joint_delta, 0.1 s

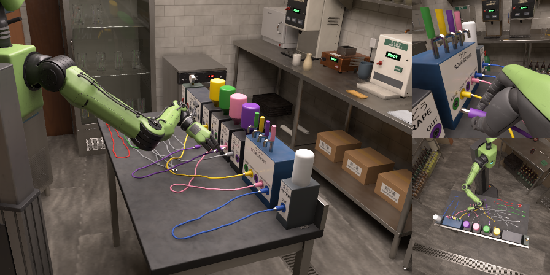R joints -2 57 90 -109 150, 335 -657 135, 21 -61 -77, -85 -51 16, 4, tips 15 33 124, 16 59 126, 7 45 63, -10 43 55. Torso joints 778. Base. Camera -1069 -842 845, 89 15 -42, 18 -98 4

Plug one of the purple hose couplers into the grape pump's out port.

R500501501499500496t501509498i501492498m500500500r500500500 B500500501
